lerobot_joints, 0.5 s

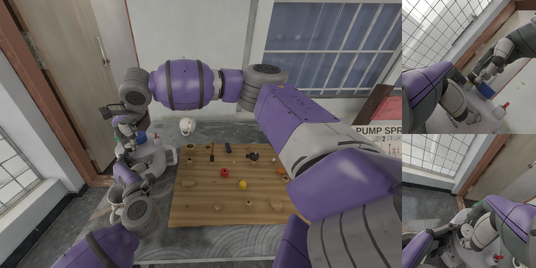R joints 144 50 -103 101 74 -64 50, 613 -187 177, 0 0 -100, 100 10 0, 30, tips 15 24 124, 24 70 125, 6 69 125, -10 42 56. L joints 86 2 -80 91 -38 -66 160, 594 -201 132, 61 -79 -13, -79 -58 -20, 42, tips 15 -8 125, 15 -86 126, 6 -44 74, -10 -40 66. Torso joints 287. Base. Head -48 31. Camera 182 -67 443, 58 -64 -51, -74 -67 0
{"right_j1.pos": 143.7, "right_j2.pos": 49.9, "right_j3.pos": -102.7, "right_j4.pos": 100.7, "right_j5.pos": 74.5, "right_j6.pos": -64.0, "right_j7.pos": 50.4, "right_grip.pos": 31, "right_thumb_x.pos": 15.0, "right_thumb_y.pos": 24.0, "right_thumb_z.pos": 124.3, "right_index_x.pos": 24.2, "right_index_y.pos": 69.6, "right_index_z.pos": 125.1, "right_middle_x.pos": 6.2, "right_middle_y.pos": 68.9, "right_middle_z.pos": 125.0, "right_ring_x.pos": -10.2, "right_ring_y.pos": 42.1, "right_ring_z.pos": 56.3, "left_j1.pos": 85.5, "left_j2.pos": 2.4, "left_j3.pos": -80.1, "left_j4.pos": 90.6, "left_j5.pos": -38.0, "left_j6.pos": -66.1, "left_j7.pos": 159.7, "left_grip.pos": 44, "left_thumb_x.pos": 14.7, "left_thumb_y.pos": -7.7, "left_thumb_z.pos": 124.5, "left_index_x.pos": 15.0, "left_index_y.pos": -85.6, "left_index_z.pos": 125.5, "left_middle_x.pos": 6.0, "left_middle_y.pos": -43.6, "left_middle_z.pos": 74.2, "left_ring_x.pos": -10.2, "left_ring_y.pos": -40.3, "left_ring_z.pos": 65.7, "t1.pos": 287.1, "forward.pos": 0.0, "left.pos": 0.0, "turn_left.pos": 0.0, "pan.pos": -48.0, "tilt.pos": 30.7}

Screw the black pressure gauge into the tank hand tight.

{"right_j1.pos": 144.2, "right_j2.pos": 48.9, "right_j3.pos": -103.4, "right_j4.pos": 101.2, "right_j5.pos": 72.1, "right_j6.pos": -66.2, "right_j7.pos": 57.0, "right_grip.pos": 35, "right_thumb_x.pos": 15.0, "right_thumb_y.pos": 22.3, "right_thumb_z.pos": 124.4, "right_index_x.pos": 23.9, "right_index_y.pos": 72.0, "right_index_z.pos": 125.3, "right_middle_x.pos": 6.2, "right_middle_y.pos": 69.9, "right_middle_z.pos": 125.0, "right_ring_x.pos": -10.2, "right_ring_y.pos": 42.2, "right_ring_z.pos": 55.9, "left_j1.pos": 85.3, "left_j2.pos": 2.4, "left_j3.pos": -80.1, "left_j4.pos": 90.4, "left_j5.pos": -37.6, "left_j6.pos": -66.1, "left_j7.pos": 159.8, "left_grip.pos": 42, "left_thumb_x.pos": 14.6, "left_thumb_y.pos": -7.8, "left_thumb_z.pos": 124.5, "left_index_x.pos": 13.1, "left_index_y.pos": -81.9, "left_index_z.pos": 124.9, "left_middle_x.pos": 6.0, "left_middle_y.pos": -43.6, "left_middle_z.pos": 74.3, "left_ring_x.pos": -10.2, "left_ring_y.pos": -40.2, "left_ring_z.pos": 65.8, "t1.pos": 287.3, "forward.pos": 0.0, "left.pos": -0.1, "turn_left.pos": 0.0, "pan.pos": -47.9, "tilt.pos": 30.7}
